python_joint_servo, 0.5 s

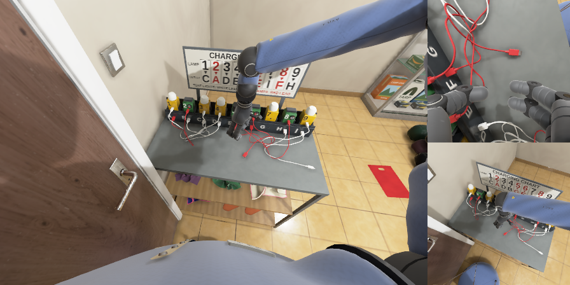R joints 108 29 -120 117 -66 3 30, 674 -114 111, 4 -2 -100, -81 59 -5, 33, tips 0 -28 159, 15 26 160, -15 27 160. Torso joints 702. Base. Camera 133 -3 711, 62 2 -79, 3 -100 0
arm.servo_j([1.891, 0.509, -2.092, 2.034, -1.147, 0.044, 0.529])
arm.gripper.move(0.033)
arm.move_thumb(0.000, -0.028, 0.159)
arm.move_index(0.015, 0.026, 0.160)
arm.move_middle(-0.015, 0.027, 0.160)
torso.move(0.702)
base.move(0.000, 0.000, 0.000)

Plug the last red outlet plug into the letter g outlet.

arm.servo_j([1.919, 0.559, -2.176, 2.138, -1.063, 0.011, -0.309])
arm.gripper.move(0.032)
torso.move(0.704)
